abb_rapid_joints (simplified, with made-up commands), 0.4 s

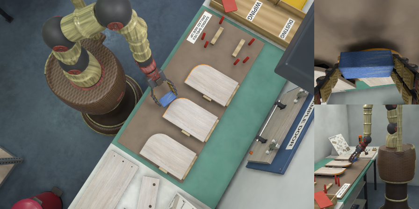R joints -36 6 45 125 62 -39 -5, 435 109 109, 60 -24 -76, 37 93 -1, 89. Torso joints 253. Base. Camera 534 -158 1417, -9 16 -98, 87 49 0
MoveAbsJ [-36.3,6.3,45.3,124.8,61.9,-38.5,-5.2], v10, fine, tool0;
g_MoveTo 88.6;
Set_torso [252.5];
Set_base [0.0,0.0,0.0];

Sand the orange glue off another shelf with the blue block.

MoveAbsJ [-39.9,11.6,49.0,117.9,57.0,-39.3,-1.5], v200, fine, tool0;
g_MoveTo 75.5;
Set_base [0.1,0.0,0.0];
